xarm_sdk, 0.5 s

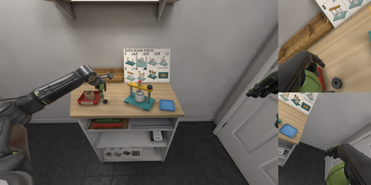R 390 -231 304, 0 0 -100, 100 0 0, 96, tips 15 -12 123, 21 106 124, 4 106 125, -13 107 122, -28 104 102. L 548 417 84, 0 0 -100, -93 -37 0, 43, tips 15 -7 124, 15 -87 126, 6 -44 74, -10 -40 66, -21 -39 60. Camera 104 28 494, 76 24 -60, 30 -95 0
right.set_servo_cartesian([389.8, -231.3, 303.5, 180.0, -0.1, 90.0])
right.set_gripper_position(850)
right.move_thumb(15.0, -12.0, 123.1)
right.move_index(21.1, 105.6, 124.2)
right.move_middle(4.0, 106.2, 125.3)
right.move_ring(-12.5, 106.7, 121.6)
right.move_little(-28.1, 104.4, 102.2)
left.set_servo_cartesian([547.6, 416.8, 84.2, -179.9, -0.1, -68.4])
left.set_gripper_position(384)
left.move_thumb(15.2, -6.7, 124.4)
left.move_index(14.9, -86.6, 125.8)
left.move_middle(6.4, -43.6, 74.1)
left.move_ring(-9.6, -40.0, 65.9)
left.move_little(-21.4, -38.7, 59.6)

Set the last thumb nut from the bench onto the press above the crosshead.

right.set_servo_cartesian([390.2, -231.7, 303.1, 180.0, -0.2, 90.0])
left.set_servo_cartesian([547.3, 423.6, 59.5, -179.8, -0.1, -68.3])
left.set_gripper_position(383)
left.move_thumb(15.4, -6.8, 124.3)
left.move_index(14.9, -86.8, 125.8)
left.move_middle(5.7, -43.6, 73.8)
left.move_ring(-9.5, -39.8, 65.2)
left.move_little(-21.3, -38.7, 59.7)
